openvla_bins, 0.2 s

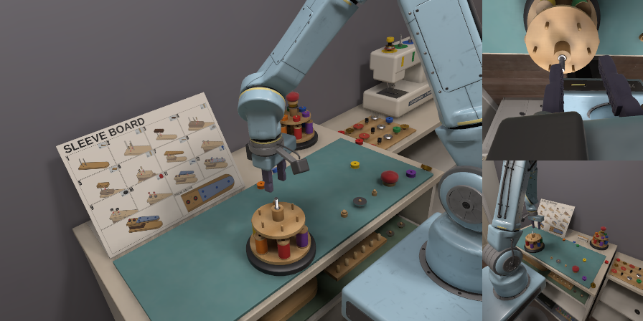R 61 51 801, 12 85 52, 63 -47 62, 37. Camera 645, -12 -85 -51

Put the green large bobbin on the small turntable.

129 114 160 128 128 128 132
